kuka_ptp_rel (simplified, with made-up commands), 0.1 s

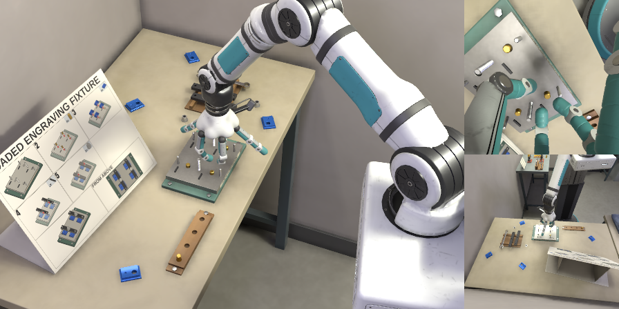R joints 39 59 85 0 36 -118, 521 -375 81, 0 0 -100, 19 98 0, 31, tips 0 -24 147, 113 -37 129, 14 19 147, -14 19 147, -112 -36 130. Torso joints 874. Base. Camera 247 917 1364, 13 -70 -70, -98 -19 1

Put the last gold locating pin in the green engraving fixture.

PTP_REL {A1 -2.38, A2 -1.31, A3 2.96, A4 0.00, A5 -1.66, A6 2.38}
GRIP(31.1)
